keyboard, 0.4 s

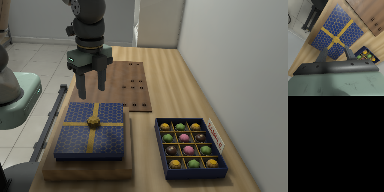R -117 331 549, 0 100 0, 64 0 76, 56. Base. Camera 528, 4 52 85, 100 -8 0

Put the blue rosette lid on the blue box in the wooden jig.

> r2
